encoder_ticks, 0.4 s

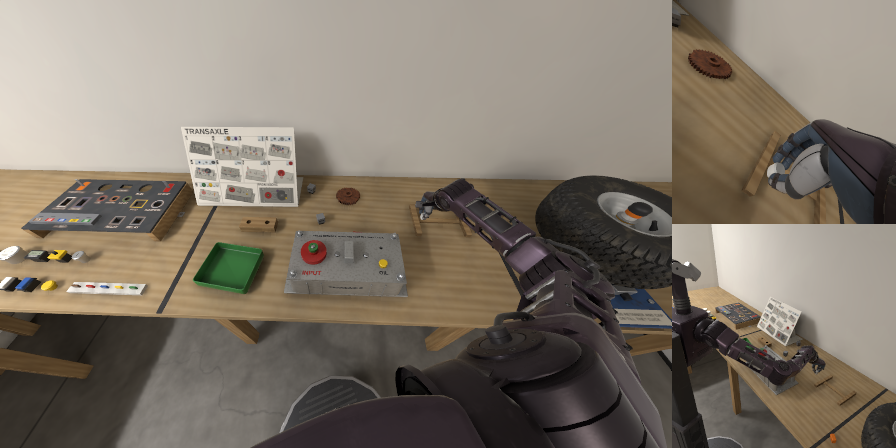R joints 19 62 -22 81 43 -53 35, 499 -480 114, 0 -1 -100, 90 -43 1, 11, tips 12 26 104, 20 50 105, 5 51 105, -8 35 49, -18 34 45. Torso joints 802. Base. Head -20 50. Camera 123 -30 669, 60 -22 -77, -34 -94 0
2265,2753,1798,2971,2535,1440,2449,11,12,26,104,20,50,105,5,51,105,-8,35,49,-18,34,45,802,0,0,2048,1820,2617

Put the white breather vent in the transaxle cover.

2171,2842,1816,3239,2588,1415,2465,0,12,34,102,19,46,104,5,46,104,-8,35,49,-18,34,44,802,0,0,2048,1821,2617
